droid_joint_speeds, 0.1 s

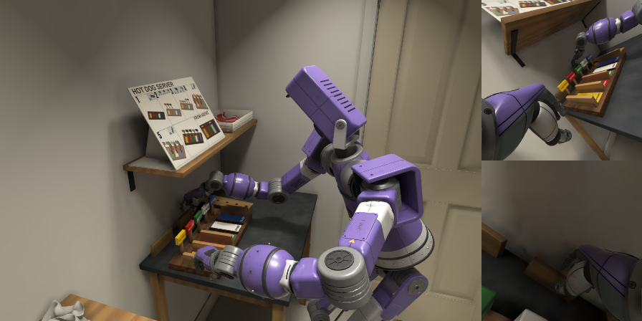R joints 56 27 -3 77 8 -64 25, 639 -414 63, 15 -7 -99, 88 -45 17, 5, tips 15 40 124, 21 87 125, 5 32 83, -10 38 58. L joints 101 53 -94 96 116 -24 -43, 552 100 127, 16 -30 -94, -46 82 -35, 28, tips 14 -25 125, 21 -68 125, 4 -68 125, -13 -69 122. Torso joints 425. Base. Camera 523 907 792, -9 -94 -34, -99 11 -2

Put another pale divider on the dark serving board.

[-0.01, -0.01, 0.00, -0.02, -0.01, 0.03, 0.00, 0.98, 0.000, 0.000, 0.000, 0.000, 0.000, 0.000, 0.000, -0.002, -0.013, 0.000, 0.000, 0.000, 0.00, 0.00, 0.00, 0.00, 0.00, 0.00, 0.00, 0.71, 0.000, 0.000, 0.000, 0.000, 0.000, 0.000, 0.000, 0.000, 0.000, 0.000, 0.000, 0.000, 0.000, 0.000, 0.000, 0.00]
